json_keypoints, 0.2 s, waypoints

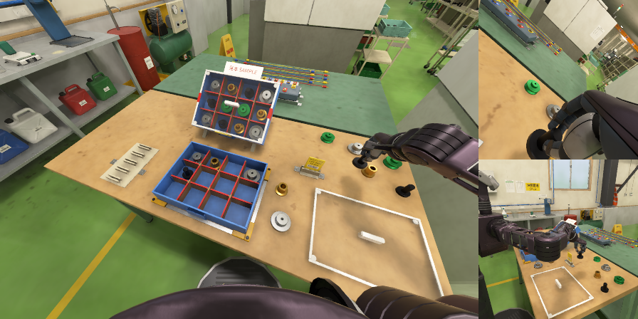R 434 -391 151, 10 -5 -99, 90 -41 11, 13, tips 13 26 104, 20 50 105, 5 52 106, -9 36 47, -18 35 42. Base. Head 0 52. Camera 125 -4 529, 62 0 -79, 0 -100 0
{"arm": {"points": [422.1, -384.9, 270.3, 419.0, -384.0, 149.2, 448.6, -397.4, 152.7], "thumb": [13.3, 25.9, 104.1], "index": [20.1, 50.4, 105.0], "middle": [5.1, 52.0, 105.7], "ring": [-8.6, 35.8, 47.2], "little": [-18.4, 35.2, 42.4]}, "base": [0.0, 0.0, 0.000], "head": [0.000, 0.907]}

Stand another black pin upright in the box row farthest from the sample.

{"arm": {"points": [456.4, -333.2, 267.8, 459.0, -334.7, 147.4, 477.3, -342.6, 149.6], "thumb": [13.6, 40.6, 99.3], "index": [18.8, 44.0, 103.0], "middle": [4.8, 43.9, 101.7], "ring": [-9.0, 35.5, 47.0], "little": [-18.0, 35.2, 42.2]}, "base": [0.1, 0.0, 0.000], "head": [0.000, 0.905]}
